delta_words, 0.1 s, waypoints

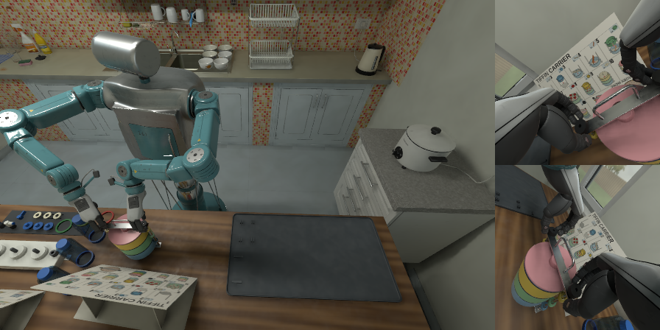R -565 783 409, -1 100 1, 58 1 -81, 32, tips 15 24 124, 21 70 125, 4 70 125. L -408 781 408, 0 100 0, -21 0 98, 31, tips 15 -24 124, 21 -70 126, 4 -70 125. Base. Camera 991, 0 74 67, 100 0 0

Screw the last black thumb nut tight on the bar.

R right 1 up 1 near 3 ccw 25 tipright 1 close 1t500500500i500499500m500499500 L right 2 near 2 ccw 25 open 1t500500500i500501500m500500500 B500500500
